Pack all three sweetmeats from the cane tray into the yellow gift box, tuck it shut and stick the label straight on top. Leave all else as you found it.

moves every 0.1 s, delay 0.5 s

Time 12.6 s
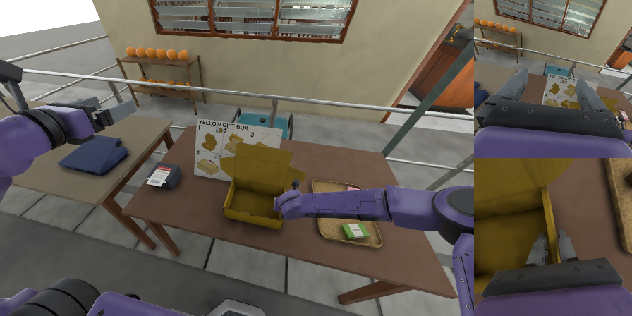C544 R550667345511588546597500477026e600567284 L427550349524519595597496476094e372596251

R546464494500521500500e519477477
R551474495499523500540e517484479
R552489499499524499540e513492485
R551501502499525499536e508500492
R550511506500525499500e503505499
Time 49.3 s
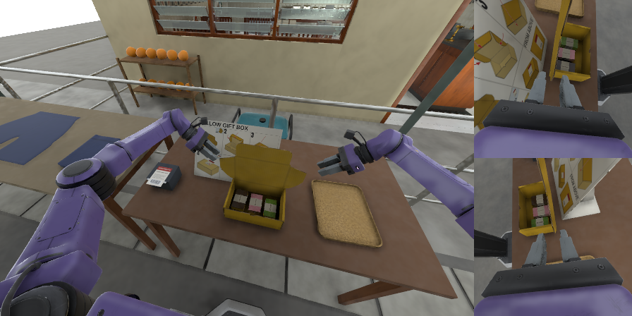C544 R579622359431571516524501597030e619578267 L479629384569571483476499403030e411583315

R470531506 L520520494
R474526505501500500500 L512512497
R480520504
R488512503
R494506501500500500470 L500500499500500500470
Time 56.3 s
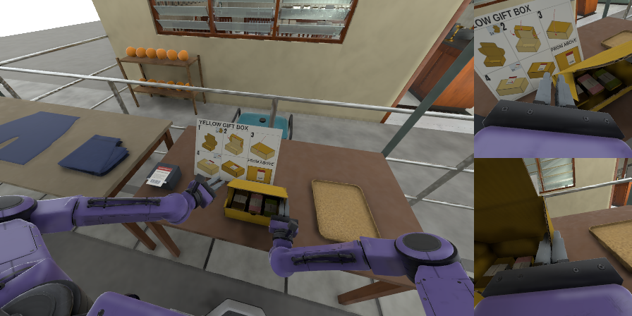C544 R548652345522499598597499478007e602602277 L486636363557539572564534431014e383582293

L533485490493515516540
L533486481494513515540e567424503
L533487476495512515540e552449499
L535488469495512515522e535475501
L540489462493514515500e526491505
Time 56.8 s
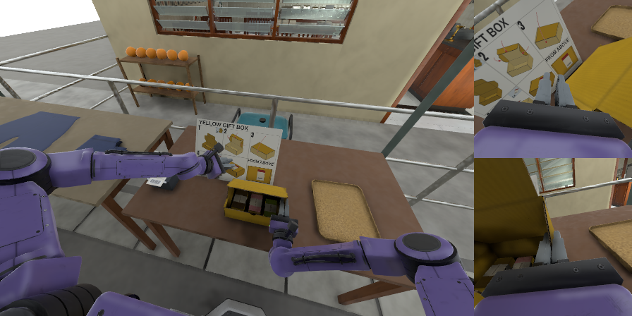C544 R548652345522499597597499478007e602602277 L498628374561560552535539415014e400558306

L543489458492516516500e528496507
L545489456492517517500
L544488457493516516500
L539489461494515515500
L531491470495512511500
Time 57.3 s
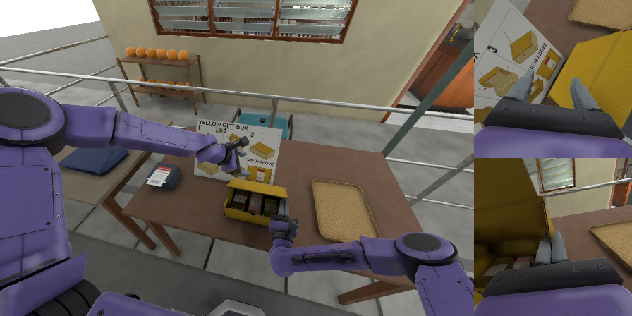C544 R548652345522499598598499478007e601602278 L513622363554576535509537407072e421537308

L519494482497507507500
hold
hold
hold
hold
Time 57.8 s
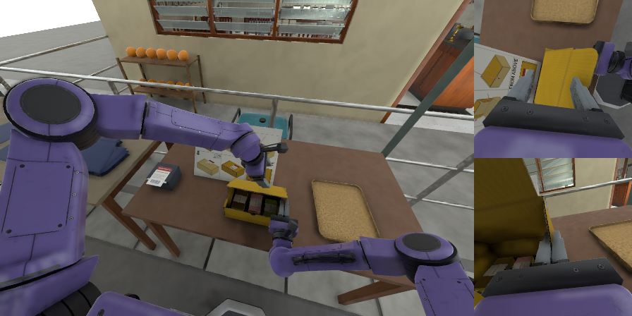C544 R548652345522499598598499478007e601602278 L530618346541590516480526406072e435535310

hold
L500500499
hold
hold
hold
L499503496
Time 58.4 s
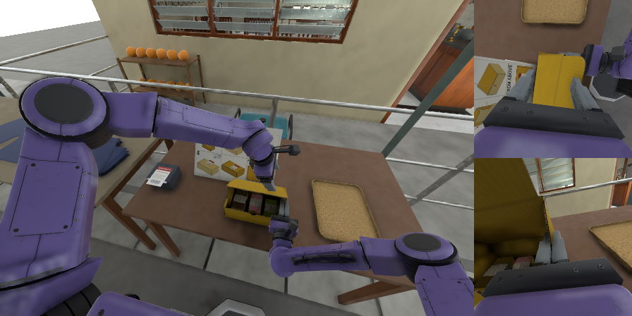C544 R548652345522499598598499478007e601602277 L532617344539591514477524406072e438535310

L498507492
L497513487
L496519484
L496524484501500500500
R500500500499500500500 L496527485
L497529489501501500500e510500500
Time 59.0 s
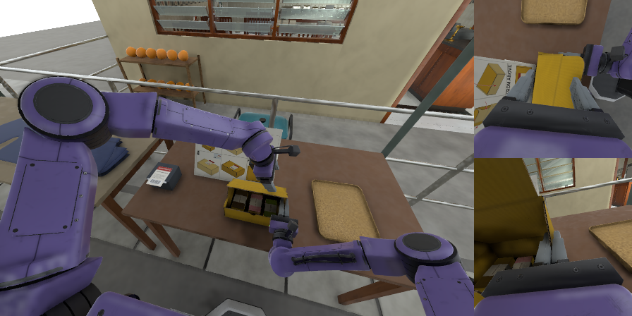C544 R548652345522499598598499478007e601602277 L532618343539591514477524406072e438535310

L498530492501501500500e513502502
L499530497
L500529500501500500500
L500525504
L501518505501500500500
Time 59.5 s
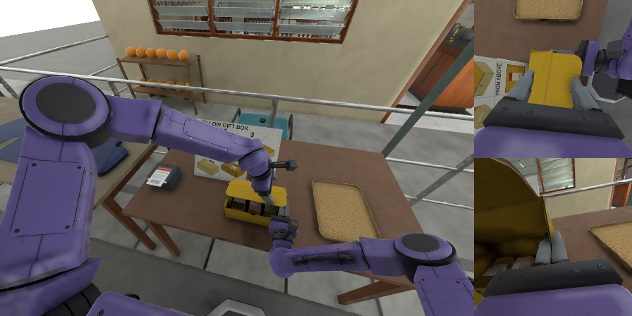C544 R548652344522498598598498478007e601602277 L531627337539591515478526406072e439534310

L500504501
L498491495
L498486493
R500500500500500500510 L498488494
R500500499500500500507 L499494497
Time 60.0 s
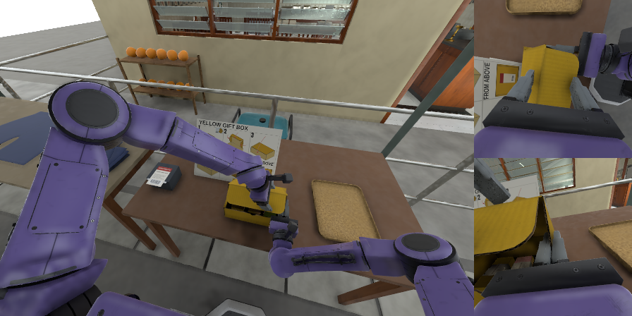C544 R548652345522499598598498478007e601602278 L531638337540590516477527406072e444538312

R499500496
R496500481e503506495
R492500465499500500500 L500500500
R492501459498498500500
R494501466496494500500
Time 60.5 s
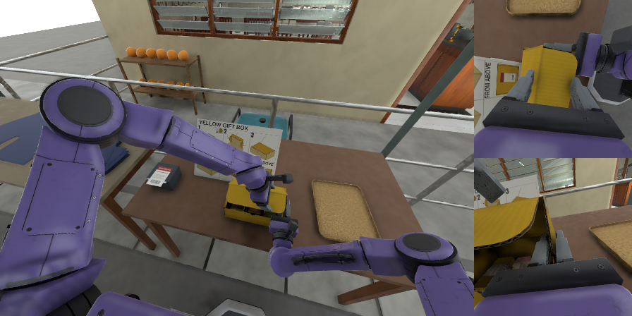C544 R548652345522499598598499478014e601602278 L530634335540590517477527406072e443535310

R499502481492489500500
R503502495489485500487
R507502503486482500500
R508503506485481501500
R508503505485480501500
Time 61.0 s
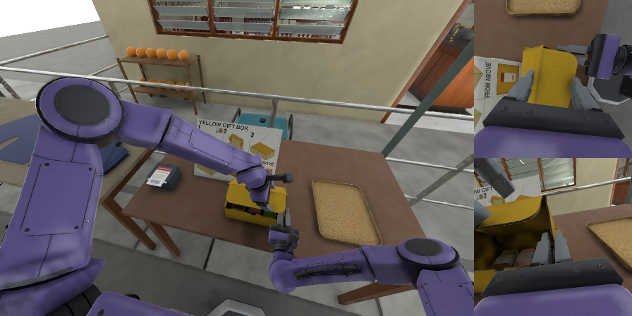C544 R546652333519502598598498481014e604603275 L530634335540590517477527406072e442535310

R508504505485481501500
R507505506487483501500
R506508508489486500500
R503511512493491500500
R502513514
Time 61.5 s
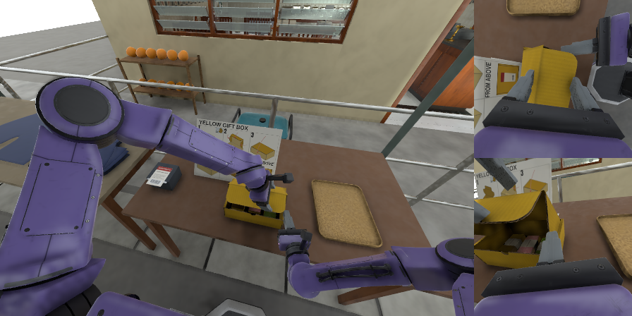C544 R548653332494520598600497507000e615589270 L530634335539590517477527406072e442535310

R500512513
R500508509
hold
R501505503
hold
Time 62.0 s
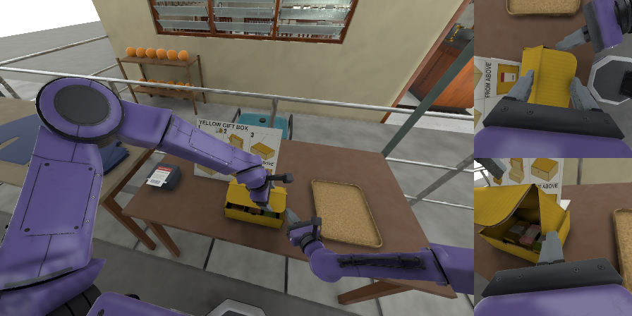C544 R550657336477533591597500525000e620580266 L530634335539590517477527406072e442535310

hold
L501503503
L502505505500499500500
L503509508
L503512511500498500500
L503514513
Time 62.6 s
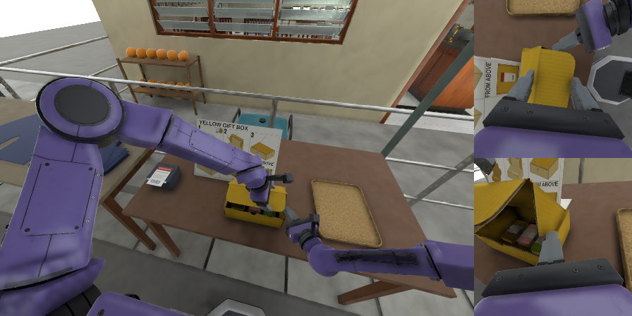C544 R550658338476533591597500525000e619581267 L530634335539590517477527407072e443535311

L503515513
L503516514501500500500
L503516514502500500500
L503517515
L503518514502500500500e512508503
